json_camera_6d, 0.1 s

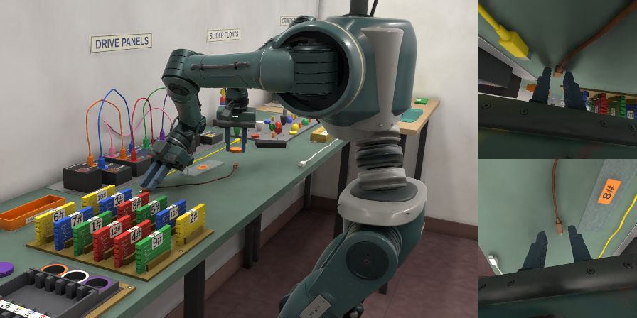R -9 -35 1610, -2 90 44, -99 -6 9, 34. L -235 67 1409, -52 80 -30, 71 22 -67, 21. Base. Camera 1282, 4 -96 -28
{"right": {"position": [-0.009, -0.035, 1.610], "rotation": [-0.103, 0.436, -0.894, -0.995, -0.060, 0.085], "gripper": 0.034}, "left": {"position": [-0.235, 0.067, 1.409], "rotation": [0.466, 0.563, 0.683, 0.713, 0.218, -0.666], "gripper": 0.021}, "base": [0.000, 0.000, 0.000]}

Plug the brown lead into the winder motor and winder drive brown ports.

{"right": {"position": [-0.009, -0.035, 1.610], "rotation": [-0.094, 0.437, -0.895, -0.995, -0.058, 0.077], "gripper": 0.034}, "left": {"position": [-0.237, 0.072, 1.409], "rotation": [0.464, 0.562, 0.684, 0.714, 0.219, -0.665], "gripper": 0.021}, "base": [0.000, 0.000, 0.000]}
